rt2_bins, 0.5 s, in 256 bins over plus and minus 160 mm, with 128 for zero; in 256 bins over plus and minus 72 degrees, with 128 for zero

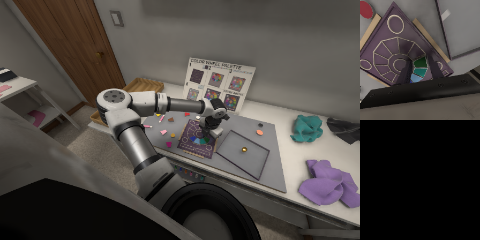R 624 69 800, 0 0 -100, -40 -92 0, 42. Base. Camera 239 36 1360, 59 30 -75, 46 -89 0

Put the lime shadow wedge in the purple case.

0 128 129 138 128 128 129 146 128 128 128
